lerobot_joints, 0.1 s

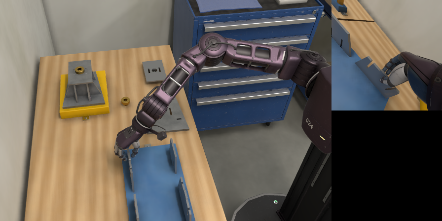R joints 101 34 -122 70 80 -39 46, 662 -199 98, 0 0 -100, 100 3 0, 14, tips 13 26 104, 18 52 105, 3 52 105, -10 52 102, -23 55 92. Torso joints 669. Base. Camera 820 514 1041, -26 -65 -71, -94 35 2
{"j1.pos": 100.5, "j2.pos": 33.9, "j3.pos": -122.3, "j4.pos": 70.3, "j5.pos": 80.4, "j6.pos": -38.6, "j7.pos": 46.0, "grip.pos": 17, "thumb_x.pos": 12.9, "thumb_y.pos": 26.1, "thumb_z.pos": 104.4, "index_x.pos": 17.6, "index_y.pos": 52.4, "index_z.pos": 105.3, "middle_x.pos": 3.4, "middle_y.pos": 52.3, "middle_z.pos": 105.5, "ring_x.pos": -10.5, "ring_y.pos": 52.4, "ring_z.pos": 102.5, "little_x.pos": -23.2, "little_y.pos": 54.6, "little_z.pos": 91.9, "t1.pos": 668.7, "forward.pos": 0.0, "left.pos": 0.0, "turn_left.pos": 0.0}

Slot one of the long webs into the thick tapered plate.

{"j1.pos": 99.1, "j2.pos": 33.7, "j3.pos": -122.4, "j4.pos": 69.9, "j5.pos": 79.2, "j6.pos": -37.6, "j7.pos": 46.9, "grip.pos": 7, "thumb_x.pos": 12.9, "thumb_y.pos": 30.0, "thumb_z.pos": 104.4, "index_x.pos": 17.6, "index_y.pos": 47.5, "index_z.pos": 105.4, "middle_x.pos": 3.4, "middle_y.pos": 46.3, "middle_z.pos": 105.5, "ring_x.pos": -10.5, "ring_y.pos": 46.4, "ring_z.pos": 102.5, "little_x.pos": -23.2, "little_y.pos": 48.6, "little_z.pos": 91.9, "t1.pos": 668.7, "forward.pos": 0.1, "left.pos": -0.1, "turn_left.pos": 0.0}
